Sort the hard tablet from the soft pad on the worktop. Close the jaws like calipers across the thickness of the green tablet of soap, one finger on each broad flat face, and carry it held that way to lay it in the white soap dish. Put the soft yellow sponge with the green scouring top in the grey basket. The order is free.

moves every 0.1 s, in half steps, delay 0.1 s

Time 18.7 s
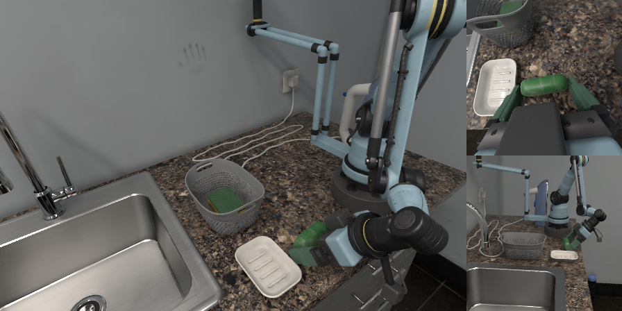C531 R533607341457572554578500562094

R500408500499496497466
R497418501498480490500
R496440500497462480500
R496468500497448471500
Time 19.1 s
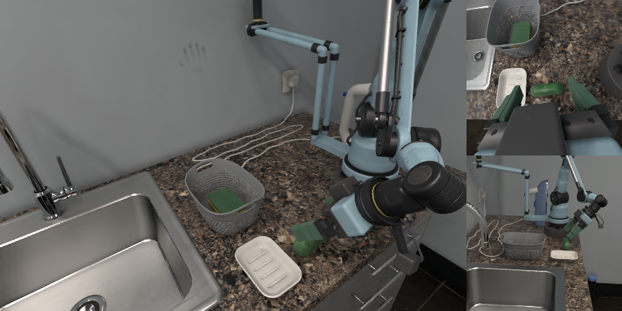C531 R533590340457574551575498566089

R496492498497442467500
R496502498497438467500
R499504497496438469500
R499504497496438466500
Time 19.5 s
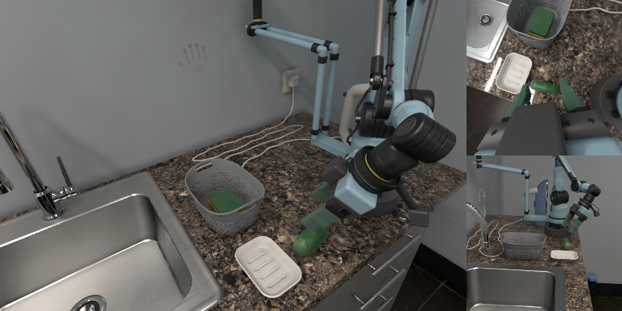C531 R532586340458585532542487590060

R501504498496440466500
R500504500496438466500
R502504501497438467500
R502502501497438467500
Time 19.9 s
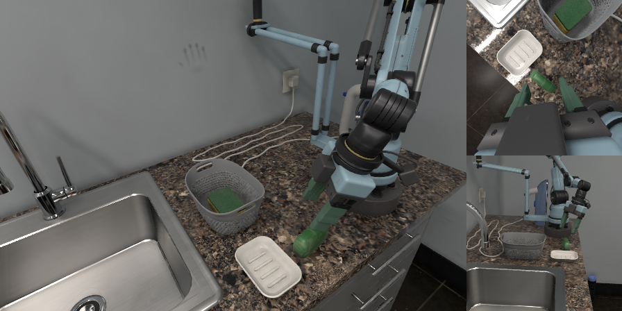C531 R532587340470595513496485599060

R504504500497440467500
R505516503497440467500
R504530502495446470500
R502542501497464480500
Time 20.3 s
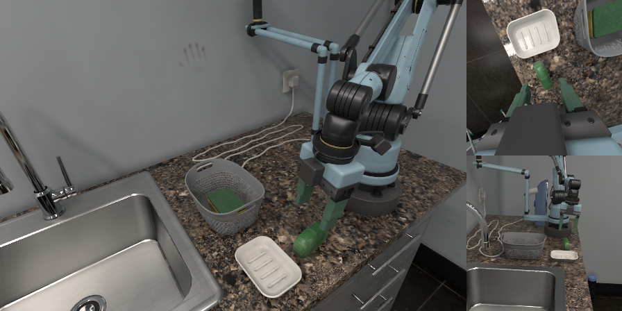C531 R533588340491600502453494588060

R502544501500482491500
R502530501
hold
hold
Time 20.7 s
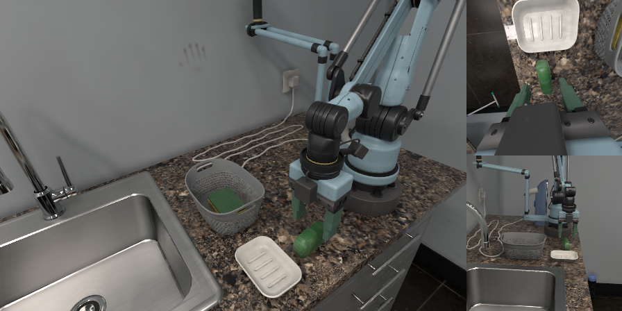C531 R533596340500600500438500578060

R500500500
R500504500
R497522501500502500500
R496538500
